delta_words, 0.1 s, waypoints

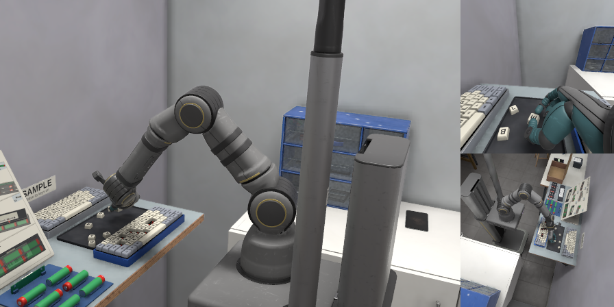R -294 599 1309, -53 73 42, 62 0 78, 5, tips 15 26 91, 15 50 92, 5 36 58. Base. Camera 635, 1 31 95, 100 -4 0

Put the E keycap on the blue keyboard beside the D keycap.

R right 10 up 20 near 50 ccw 5 close 5t501502499i501498499m500500501 B500500500
